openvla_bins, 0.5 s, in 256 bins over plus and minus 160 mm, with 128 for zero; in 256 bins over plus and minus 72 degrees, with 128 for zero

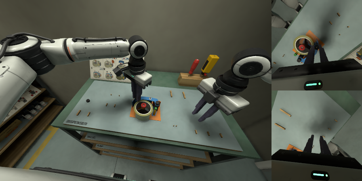R 286 113 412, 0 71 71, 30 68 -67, 27. L 5 35 490, 0 70 71, -69 -51 51, 19. Base. Head 8 45. Camera 466, 0 -70 -71

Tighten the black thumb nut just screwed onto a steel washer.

128 128 128 128 128 128 53 128 128 128 128 118 118 67 128 128 128 128 128
